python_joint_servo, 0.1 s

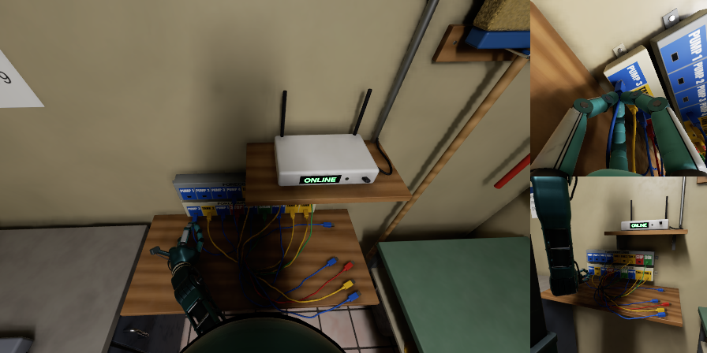R joints -40 3 80 -21 -16 93, 542 247 952, 99 -6 -9, 0 -87 49, 4, tips 0 -10 154, 11 6 152, -8 5 155. Torso joints 779. Base. Camera 109 -2 1678, 68 -2 -73, -3 -100 0
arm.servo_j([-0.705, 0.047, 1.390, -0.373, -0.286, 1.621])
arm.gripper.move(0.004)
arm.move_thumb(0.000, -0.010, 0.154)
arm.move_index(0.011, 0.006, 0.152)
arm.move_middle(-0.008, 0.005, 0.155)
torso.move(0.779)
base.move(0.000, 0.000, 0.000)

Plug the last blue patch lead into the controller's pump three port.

arm.servo_j([-0.703, 0.051, 1.386, -0.368, -0.284, 1.616])
arm.gripper.move(0.000)
arm.move_thumb(0.000, 0.005, 0.146)
arm.move_index(-0.004, -0.003, 0.144)
arm.move_middle(0.011, -0.006, 0.143)
